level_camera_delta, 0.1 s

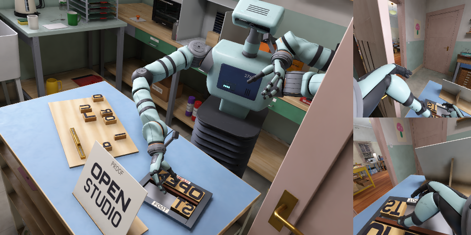R 85 703 660, 67 58 -45, -56 0 -83, 36, tips 13 6 105, 13 72 106, 5 37 62. L 305 358 772, -69 69 -22, -22 10 97, 81, tips 13 10 103, 18 -89 104, 3 -89 105. Base. Camera 771, 8 55 83, 99 -15 0

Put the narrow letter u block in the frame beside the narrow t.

R468497540499507499496t500501500i501498500m500500500 L499500500500500500500 B500500500
